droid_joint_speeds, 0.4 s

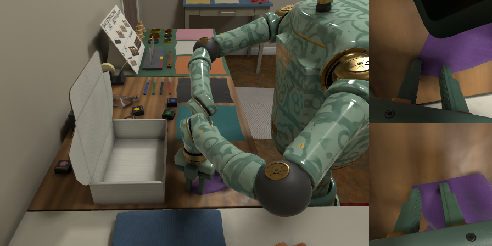R joints 86 -4 -101 83 105 -95 17, 414 89 13, 0 -1 -100, -98 -20 0, 26. L joints 79 48 -92 113 99 -97 -18, 434 205 13, 0 1 -100, -91 42 1, 26. Torso joints 267. Base. Camera 470 786 648, -1 -82 -57, -100 1 0

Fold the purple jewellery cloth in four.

[0.00, 0.00, 0.00, 0.00, 0.00, 0.00, 0.00, 0.81, 0.00, 0.00, 0.00, 0.00, 0.00, 0.00, 0.00, 0.81, 0.000, 0.000, 0.000, 0.000]
